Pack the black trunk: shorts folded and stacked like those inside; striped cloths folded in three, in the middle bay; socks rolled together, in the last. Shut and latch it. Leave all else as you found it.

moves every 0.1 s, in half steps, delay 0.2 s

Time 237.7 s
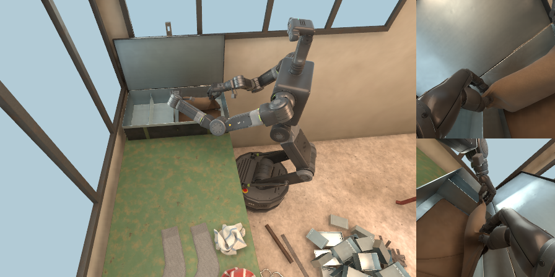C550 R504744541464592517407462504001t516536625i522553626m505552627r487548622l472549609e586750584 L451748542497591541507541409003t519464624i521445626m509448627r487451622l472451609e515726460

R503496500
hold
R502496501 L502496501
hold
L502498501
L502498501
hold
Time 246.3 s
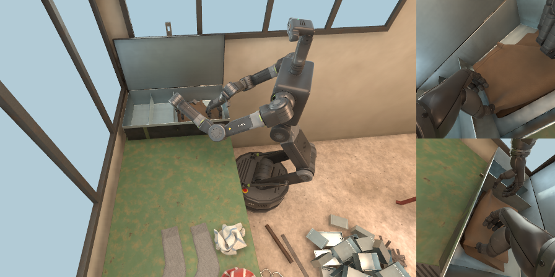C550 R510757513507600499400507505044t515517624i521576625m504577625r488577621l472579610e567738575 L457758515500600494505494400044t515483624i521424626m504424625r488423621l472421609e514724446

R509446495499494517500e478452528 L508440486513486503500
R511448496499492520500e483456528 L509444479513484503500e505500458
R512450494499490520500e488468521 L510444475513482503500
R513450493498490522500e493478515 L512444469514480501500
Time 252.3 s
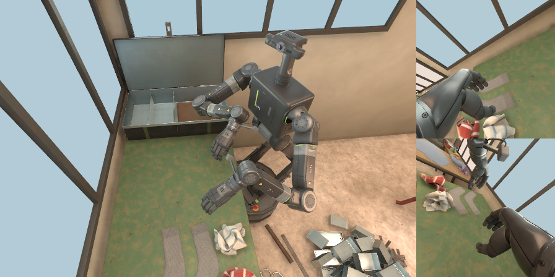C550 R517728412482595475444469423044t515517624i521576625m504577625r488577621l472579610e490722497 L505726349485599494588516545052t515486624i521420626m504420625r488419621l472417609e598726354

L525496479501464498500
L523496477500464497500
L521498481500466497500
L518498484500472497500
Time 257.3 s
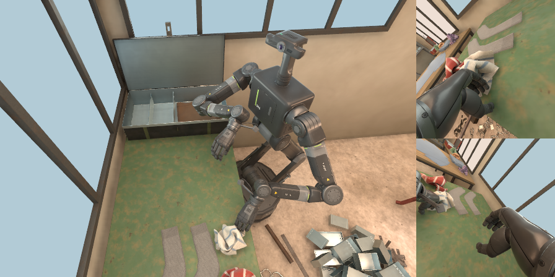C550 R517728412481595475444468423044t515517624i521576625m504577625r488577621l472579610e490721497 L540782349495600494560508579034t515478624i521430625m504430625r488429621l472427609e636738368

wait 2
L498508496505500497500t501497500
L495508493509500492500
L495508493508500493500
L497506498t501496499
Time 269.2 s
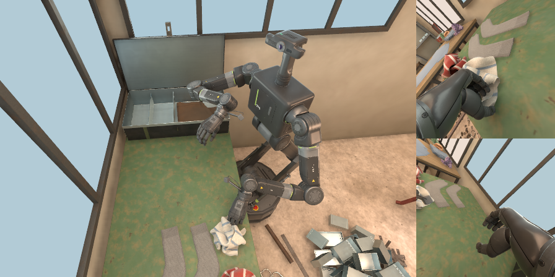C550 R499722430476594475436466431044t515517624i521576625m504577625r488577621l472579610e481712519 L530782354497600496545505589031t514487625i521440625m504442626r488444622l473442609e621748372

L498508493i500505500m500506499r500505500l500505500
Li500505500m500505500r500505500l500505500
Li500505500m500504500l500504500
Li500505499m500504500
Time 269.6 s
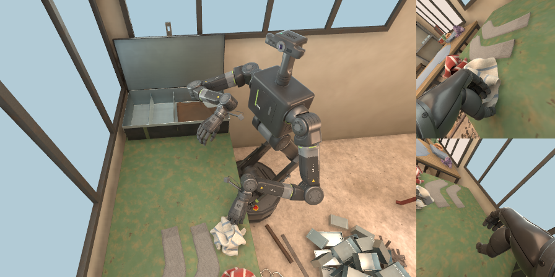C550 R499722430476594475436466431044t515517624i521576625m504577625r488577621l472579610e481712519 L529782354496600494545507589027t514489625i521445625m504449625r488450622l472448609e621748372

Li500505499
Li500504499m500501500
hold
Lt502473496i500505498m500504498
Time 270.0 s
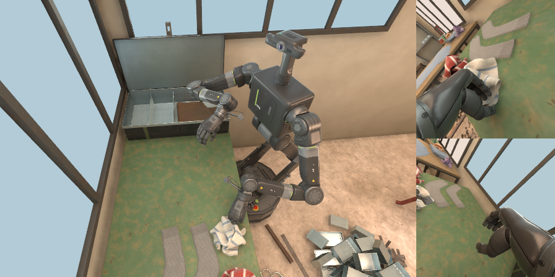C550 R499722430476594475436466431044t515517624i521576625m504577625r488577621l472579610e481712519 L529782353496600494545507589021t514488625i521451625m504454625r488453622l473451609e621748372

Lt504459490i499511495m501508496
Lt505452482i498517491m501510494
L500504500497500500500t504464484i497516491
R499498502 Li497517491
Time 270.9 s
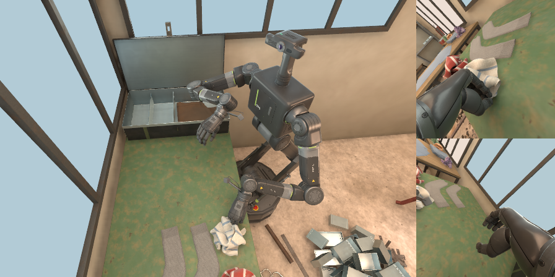C550 R499722430476594475436466431044t515517624i521576625m504577625r488577621l472579610e481711519 L529783353496600492545509589000t516469623i521454624m505456624r488453622l473451609e621748373

L494458508496506502500
L494454511496506502500
L493454512496508502500
L493454512497508500500
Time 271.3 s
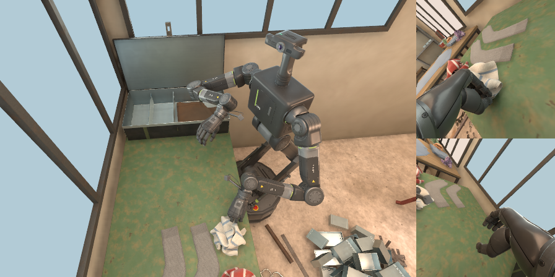C550 R499722430476594475436466431044t515517624i521576625m504577625r488577621l472579610e481711519 L528778354495599491548511587000t516466623i521453625m505455625r488453622l473451609e620748371

L494458511499506502500t504465482
L495466509499506502500
L498474506
L499486504
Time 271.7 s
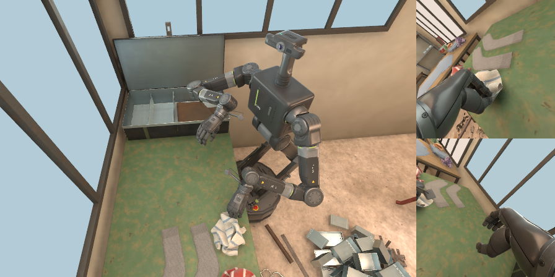C550 R499722430476594475436466431044t515517624i521576625m504577625r488577621l472579610e481711519 L527769356493599489552513584000t516465623i521452625m505454625r488453622l473451609e618746370

L499494502500502500500
hold
hold
L500498503
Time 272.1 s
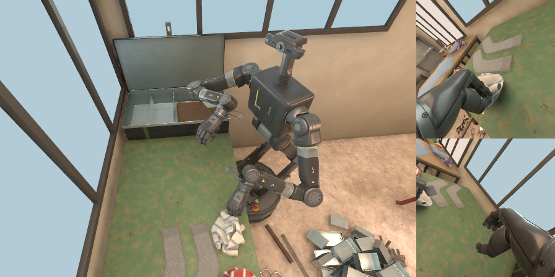C550 R499722430476594475436466431044t515517624i521576625m504577625r488577621l472579610e481711519 L526766356493599489554513583000t515465623i521452625m505454625r488453622l473451609e618746369

hold
hold
hold
hold
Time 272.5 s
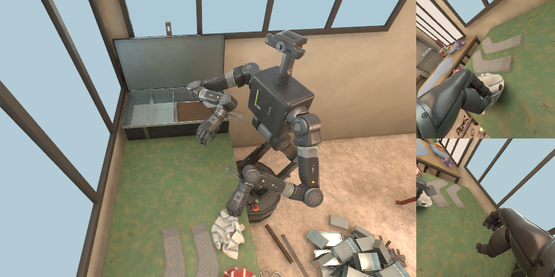C550 R499722430476594475436466431044t515517624i521576625m504577625r488577621l472579610e481711519 L526766356493599489554513583000t515464623i521452625m505453625r488453622l473451609e618746369

hold
Lt505467483
hold
L500494503499500502500
L498480503496502502500
L493462505493508505500e497486485
L489442507491512508500
L488428508490516510500
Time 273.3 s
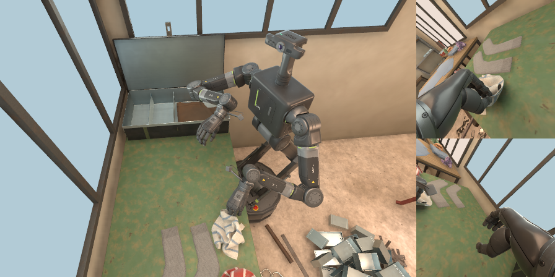C550 R499722430476594475436466431044t515517624i521576625m504577625r488577621l472579610e481712519 L526764357491599487555515582000t515464623i521452625m505453626r488453622l473451609e618745369

L487420510488516508500
L485418509487516510500
L484418508488518511500
L483420505488518511500
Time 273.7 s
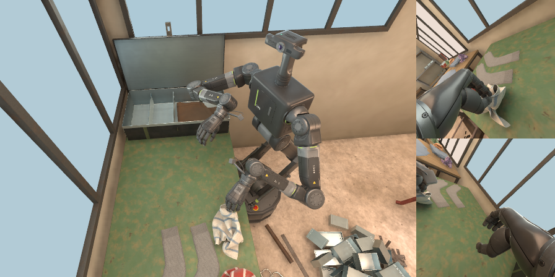C550 R499722430476594475436466431044t515517624i521576625m504577625r488577621l472579610e481712519 L523749358484597481562525574000t515464623i521452625m505453626r488453622l473451609e616742364

L483420502488516511500
L483420502488516511500e486470476
L483420502490518513500
L482420501490518513500
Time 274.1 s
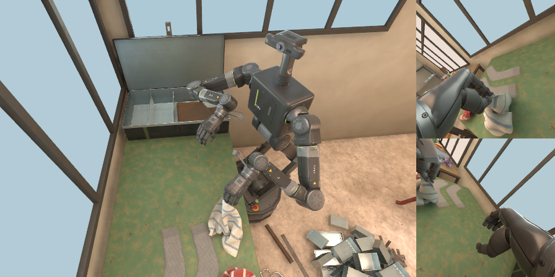C550 R499722430476594475436466431044t515517624i521576625m504577625r488577621l472579610e481712519 L519733358474593476568536564000t515464623i521452625m505453626r488453622l473451609e613737361

L482422501492518514500
L482422501492518514500
L480422499492518514500
L480422499492516514500
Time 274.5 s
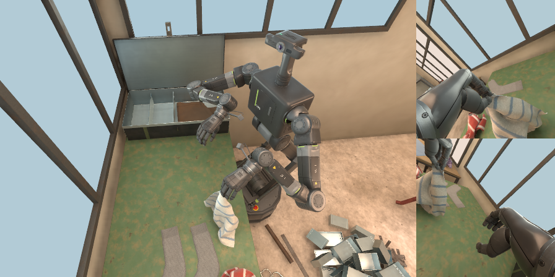C550 R499722430476594475436466431044t515517624i521576625m504577625r488577621l472579610e481712519 L515717358462589474572546552000t515464623i521452625m505453626r488453622l473451609e610731356

L480420499492516514500
L480422499492516514500
L477422500492518514500
L477426500492518514500
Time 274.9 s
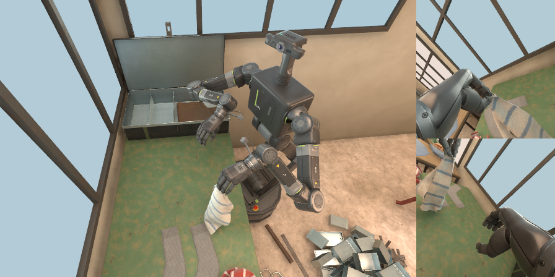C550 R499722430476594475436466431044t515517624i521576625m504577625r488577621l472579610e481712519 L510701357451583474573555541000t514464623i521452625m505452626r488453622l473451609e606726353

L482438501493514512500
L487456500495510509500
L493476502
hold
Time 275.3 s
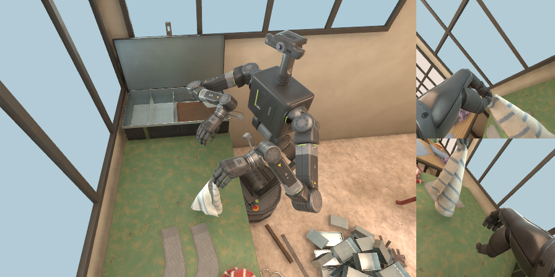C550 R498722430476594475436466431044t515517624i521576625m504577625r488577621l472579610e481712519 L506688356442578475571563530000t514463623i521452625m505452626r488453622l473451609e602722351

hold
hold
hold
hold
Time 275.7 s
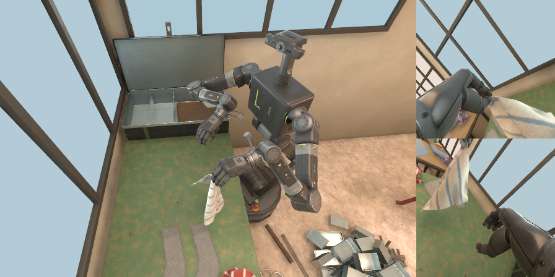C550 R499722430476594475436466431044t515517624i521576625m504577625r488577621l472579610e481712519 L505686356440577476571564529000t514463623i521452625m505452626r488453622l473451609e601721351

L502498504
hold
hold
hold
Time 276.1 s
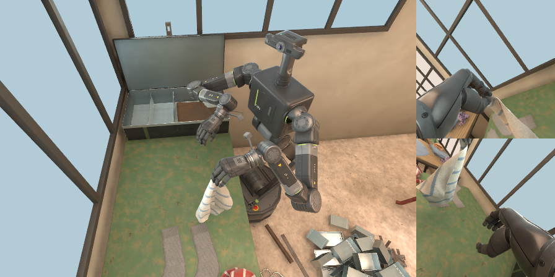C550 R499722430476594475436466431044t515517624i521576625m504577625r488577621l472579610e481712519 L505686356440577476571564529000t514463623i521452625m505452626r488453622l473451609e601721351

hold
B500500497
B498499487
B494499470
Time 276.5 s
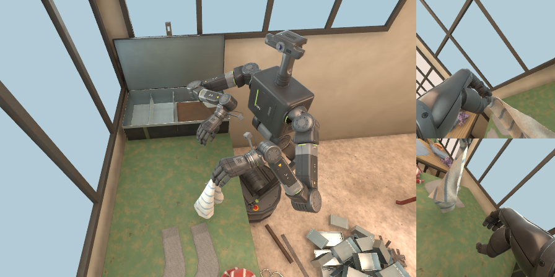C550 R499722430476594475436466431044t515517624i521576625m504577625r488577621l472579610e481712519 L505686356440577476571564529000t514463623i521452625m505452626r488453622l473451609e601721351

B491498452
B489498439
B487497432
B487497432
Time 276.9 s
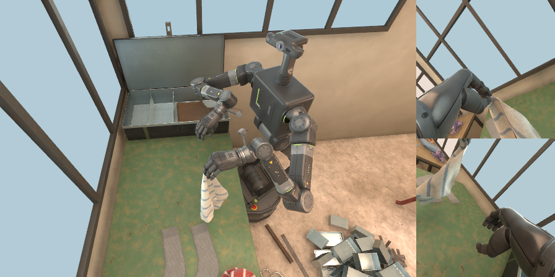C550 R496722440474594478430466438044t515517624i521576625m504577625r488577621l472579610e487712529 L496686367438577482574564522000t514463623i521452625m505452626r488453622l473451609e593721352

B488497436
B490498447
B493499462
B497500480
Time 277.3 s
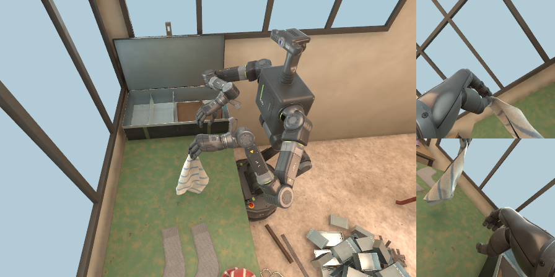C550 R495722462470594483419466452044t515517624i521576625m504577625r488577621l472579610e502712550 L481686389436577494576564507000t514463623i521452625m505452626r488453622l473451609e573721356

hold
hold
hold
hold
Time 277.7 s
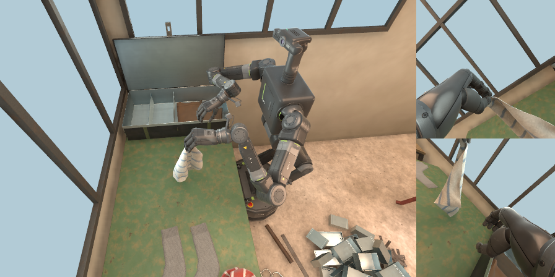C550 R496722467469594484417466456044t515517624i521576625m504577625r488577621l472579610e510712557 L478686396436577497577564503000t514463623i521452625m505452626r488453622l473451609e566721359

hold
hold
hold
hold
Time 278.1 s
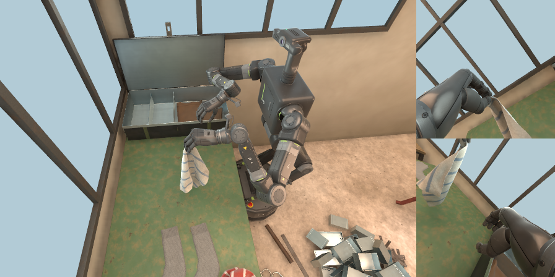C550 R496722467469594485417466456044t515517624i521576625m504577625r488577621l472579610e509712557 L478686395436577497577564503000t514463623i521452625m505452626r488453622l473451609e566721358

hold
hold
hold
hold
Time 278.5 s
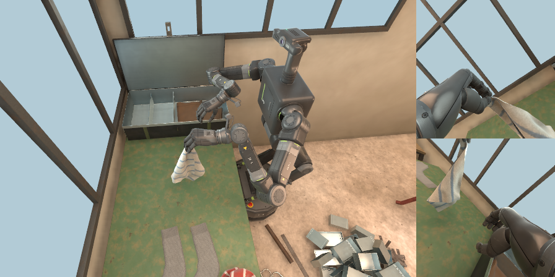C550 R496722467469594485417466456044t515517624i521576625m504577625r488577621l472579610e509712557 L478686395436577497577564503000t514463623i521452625m505452626r488453622l473451609e566721358

hold
hold
hold
hold
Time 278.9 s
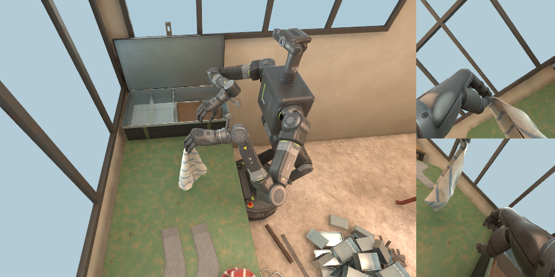C550 R496722467469594485417466456044t515517624i521576625m504577625r488577621l472579610e509712557 L478686395436577497577564503000t514463623i521452625m505452626r488453622l473451609e566721358

hold
hold
hold
hold
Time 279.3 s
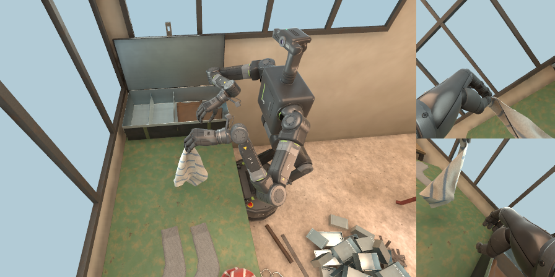C550 R496722467469594485417466456044t515517624i521576625m504577625r488577621l472579610e509712557 L478686395436577497577564503000t514463623i521452625m505452626r488453622l473451609e566721358

hold
hold
hold
hold
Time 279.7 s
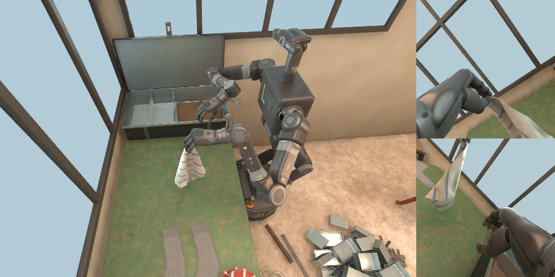C550 R496722467469594485417466456044t515517624i521576625m504577625r488577621l472579610e509712557 L478686395436577497577564503000t514463623i521452625m505452626r488453622l473451609e566721358

hold
hold
hold
hold
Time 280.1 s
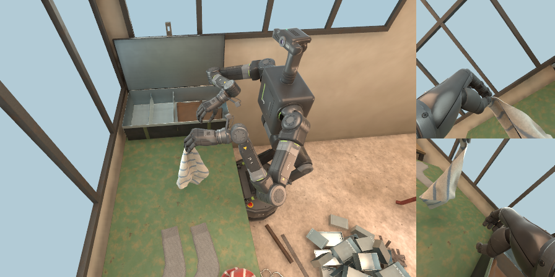C550 R496722467469594485417466456044t515517624i521576625m504577625r488577621l472579610e509712557 L478686395436577497577564503000t514463623i521452625m505452626r488453622l473451609e566721358

hold
hold
hold
hold
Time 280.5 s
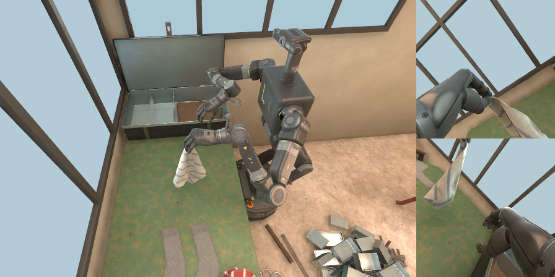C550 R496722467469594485417466456044t515517624i521576625m504577625r488577621l472579610e509712557 L478686395436577497577564503000t514463623i521452625m505452626r488453622l473451609e566721358

hold
hold
hold
hold
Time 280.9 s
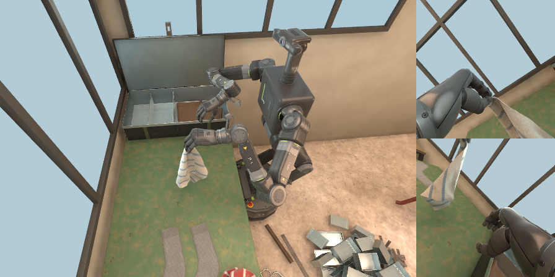C550 R496722467469594485417466456044t515517624i521576625m504577625r488577621l472579610e509712557 L478686395436577497577564503000t514463623i521452625m505452626r488453622l473451609e566721358

hold
hold
hold
hold
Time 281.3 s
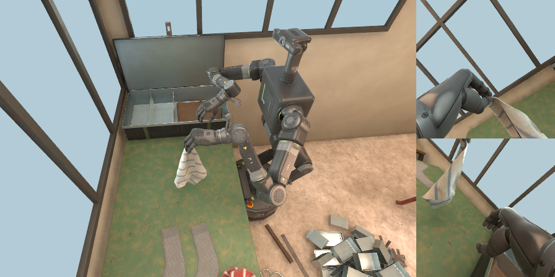C550 R496722467469594485417466456044t515517624i521576625m504577625r488577621l472579610e509712557 L478686395436577497577564503000t514463623i521452625m505452626r488453622l473451609e566721358

hold
hold
hold
hold
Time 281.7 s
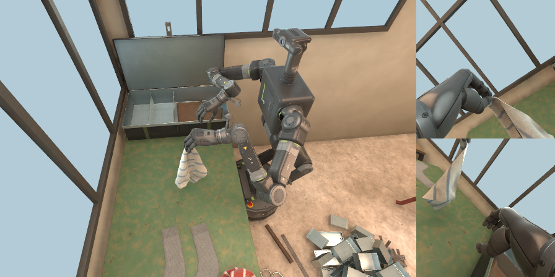C550 R496722467469594485417466456044t515517624i521576625m504577625r488577621l472579610e509712557 L478686395436577497577564503000t514463622i521452625m505452626r488453622l473451609e566721358

hold
hold
hold
hold
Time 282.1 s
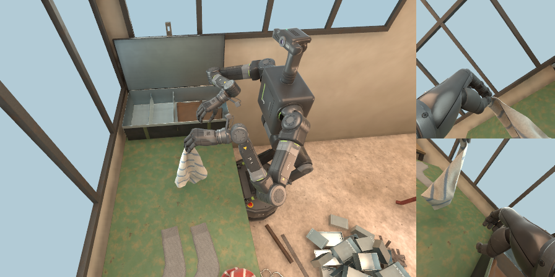C550 R496722467469594485417466456044t515517624i521576625m504577625r488577621l472579610e509712557 L478686395436577497577564503000t514463622i521452625m505452626r488453622l473451609e566721358

hold
hold
hold
hold
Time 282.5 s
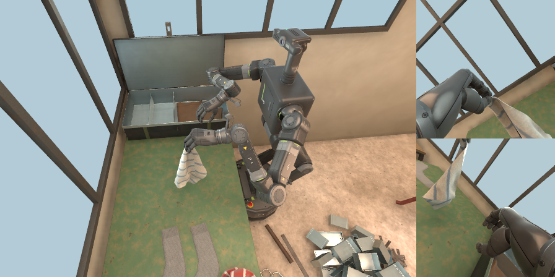C550 R496722467469594485417466456044t515517624i521576625m504577625r488577621l472579610e509712557 L478686395436577497577564503000t514463622i521452625m505452626r488453622l473451609e566721358

hold
hold
hold
hold
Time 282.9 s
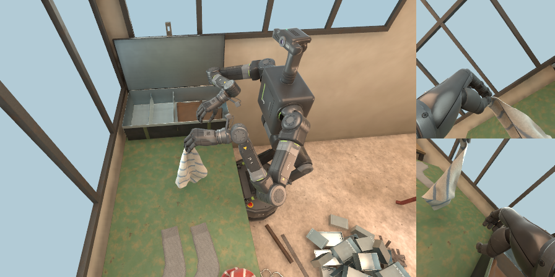C550 R496722467469594485417466456044t515517624i521576625m504577625r488577621l472579610e509712557 L478686395436577497577564503000t514463622i521452625m505452626r488453622l473451609e566721358

hold
hold
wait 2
R503492502e505514494 L503490502e499494502
R503476502e515524484 L503474502e500480503
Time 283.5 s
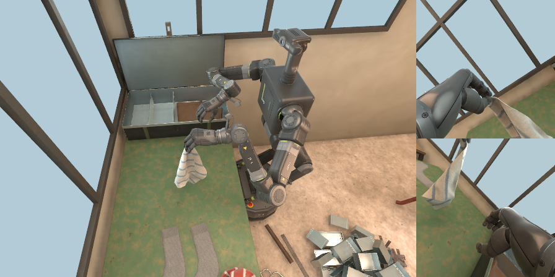C550 R496722467469594485417466456044t515517624i521576625m504577625r488577621l472579610e509712557 L478686395436577497577564503000t514463622i521452625m505452626r488453622l473451609e566721358

R503458502e524524476 L503456502e499464504
R500446503e527512473 L502444504e498454506
R500444503e525504472 L502442504e495452506
R500446503e522498472 L500446503e496452505
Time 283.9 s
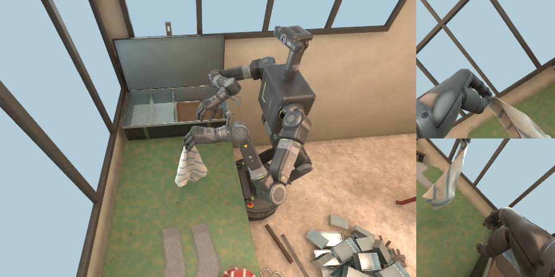C550 R496717467470594484417466456044t515517624i521576625m504577625r488577621l472579610e512715554 L478682395436577497577564503000t514463622i521452625m505452626r488453622l473451609e566717359

R500454503e523498475 L500454503e500458503
R500466503e527504478 L500464503e505466504
R503480502e530514478 L502478504e508478503
Re522516485
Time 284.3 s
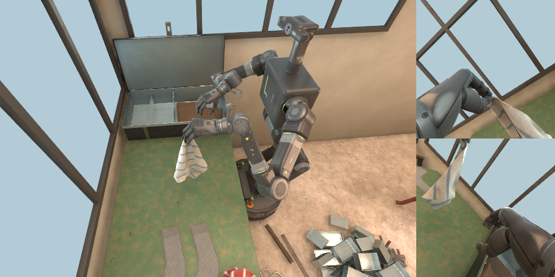C550 R496707467470594484417466456044t515517624i521576625m504577625r488577621l472579610e517715549 L478671395436577497577564503000t514463622i521452625m505452626r488453622l473451609e565708360

hold
R500498503
R500496503
hold
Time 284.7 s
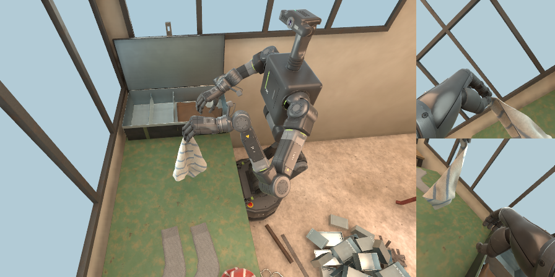C550 R496705467470594485417466456044t515517624i521576625m504577625r488577621l472579610e521717546 L478669395436577497577564503000t514463622i521452625m505452626r488453622l473451609e566705360

hold
hold
hold
R501498498497500498500t500494500i500506500m500505500r500506500l500506500 L502496504500506500500
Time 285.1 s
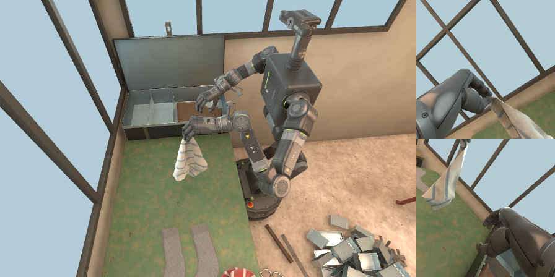C550 R496705467469594484417466456044t515517624i521576625m504577625r488577621l472579610e521717546 L478669395436577497577564503000t514463622i521452625m505452626r488453622l473451609e566705360

R499498494492500494500t500489500i500512500m500511500r500511500l500512499 L502496507500512500500
R499498489487502490500t500487500i500513500m500513500r500513500l501510499 L503494510500520500500
R498498486483502489500 L503494512500526500500
R498498486482502488500l500503499 L503492515500530500500
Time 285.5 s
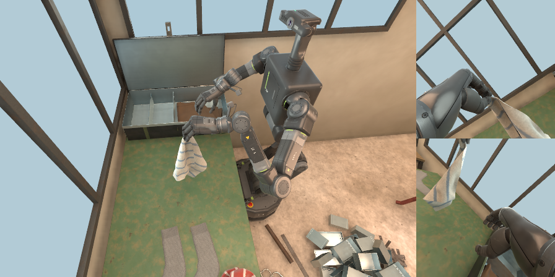C550 R495705466472594481416467457060t515510624i521585625m504585626r488585622l472588609e521718545 L478669396436577501577564499000t514463622i521452625m505452626r488453622l473451609e567705360

R498498486482500488500 L503492515500530500500
R498498486483500486500 L503492515500530500500
R497498485483502486500 L502494514500530500500
R497498485482502488500e503504500 L502494514502530501500
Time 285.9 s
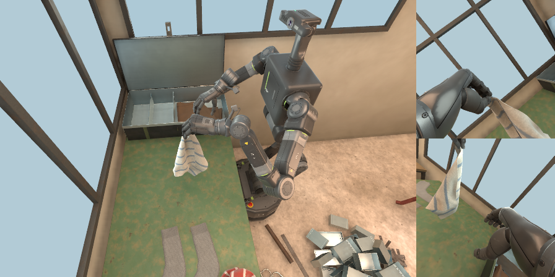C550 R495705462480593470413469462072t515503624i521590625m504591625r488591621l472592608e523721544 L478668399438577514575564484000t514463622i521452625m505452626r488453622l473451609e569704358

R497498485482502488500e497496510 L502492514500530503500
R496500486482502488500e499498507 L502492514500530500500
R497498485482500488500 L500492516500530500500
R498500486483500486500 L500494516500530500500
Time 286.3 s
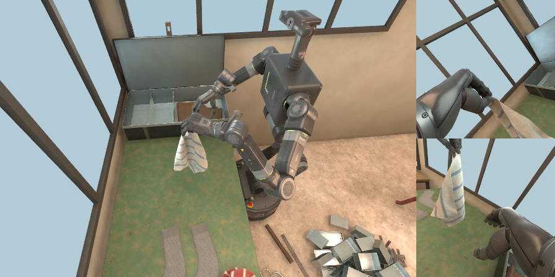C550 R494705458488590459409473467073t515503624i521590625m504591625r488591621l472592608e524722543 L478667402441577527570564468000t514463622i521452625m505452626r488453622l473451609e570703357

R500498484483502486500 L502492514500530500500
R498500483482502488500e506506499 L502492514500530500500
R497500485482502488500e500498510 L502494514500530500500
R496500486482502488500e503500510 L502494517500530500500
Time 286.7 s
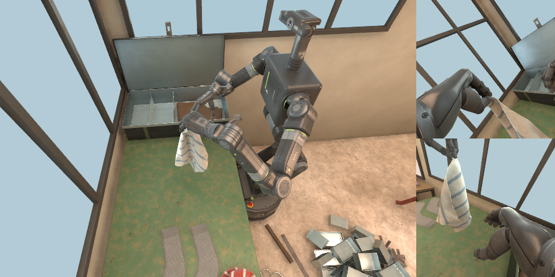C550 R494705453496585448407478471073t515503624i521590625m504591625r488591621l472592608e526724542 L478666405449577538562564454000t514462622i521452625m505452626r488453622l473451609e566702359

R498498486482502488500 L502492517500530500500
R500500484482500488500 L500494516500530500500
R500500484482500488500e506506499 L500494516500530500500
R498500483483502486500e498498509 L500494516500530500500
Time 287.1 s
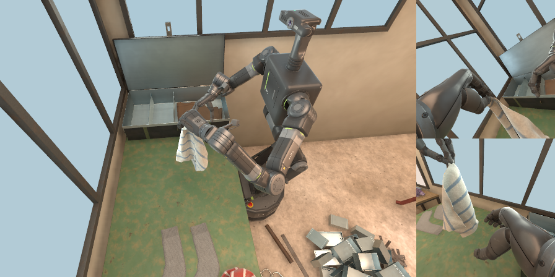C550 R493705449503578438405483474073t515503624i521590625m504591625r488591621l472592608e527725543 L478665408458577548551564442000t514462622i521452625m505452626r488453622l473451609e560701362

R497500485483502486500e502500504 L500492516500530500500
R497498485482502488500 L500494516500530500500
R500500484482502488500 L500494516500530500500
R500500484483502489500e507508498 L500494516499528502500
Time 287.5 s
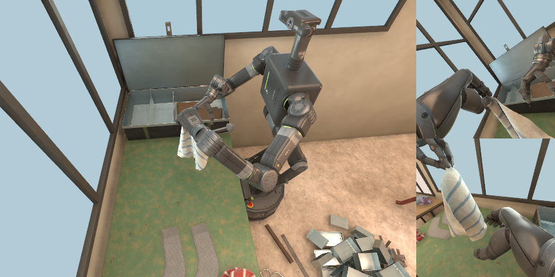C550 R493705445510569429403489477073t515503624i521590625m504591625r488591621l472592608e528726544 L478664411469577556537564433000t514462622i521452625m505452626r488453622l473451609e553699365

R500500484483500489500e498498509 L500492516499528502500
R497502485483502486500e501500506 L501494518500530500500
R497500485483502486500 L499492517498528499500
R500500487485500490500 L500494516498524499500
